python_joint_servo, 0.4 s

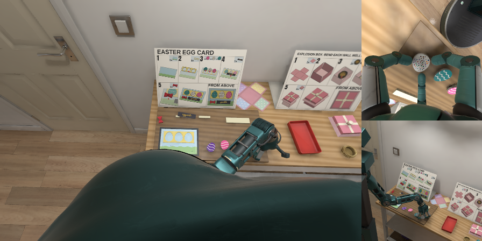R joints 66 19 77 -24 -64 -142, 232 -444 24, 0 0 -100, 18 98 0, 45, tips 0 -31 136, 27 15 137, -26 15 137. Torso joints 735. Base. Camera 91 -21 811, 44 -15 -88, -32 -95 0
arm.servo_j([1.157, 0.337, 1.352, -0.412, -1.122, -2.472])
arm.gripper.move(0.045)
arm.move_thumb(0.000, -0.031, 0.136)
arm.move_index(0.027, 0.015, 0.137)
arm.move_middle(-0.026, 0.015, 0.137)
torso.move(0.735)
base.move(0.000, 0.000, 0.000)

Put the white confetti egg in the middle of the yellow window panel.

arm.servo_j([1.157, 0.336, 1.341, -0.415, -1.110, -2.465])
arm.gripper.move(0.040)
arm.move_thumb(0.000, -0.027, 0.136)
arm.move_index(0.024, 0.013, 0.137)
arm.move_middle(-0.023, 0.013, 0.137)
